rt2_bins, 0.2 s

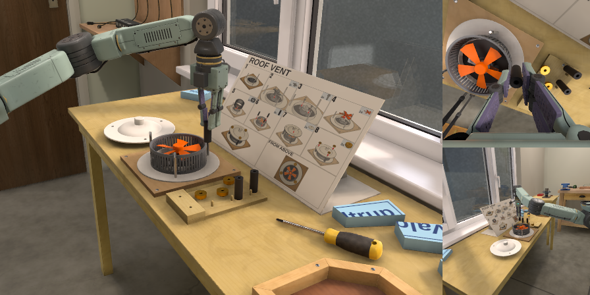R 805 -96 154, 0 0 -100, 45 -90 0, 19. Base. Camera 264 -1075 568, 47 79 -40, 86 -50 1

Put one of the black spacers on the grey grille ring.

0 145 158 134 127 129 130 238 128 128 128
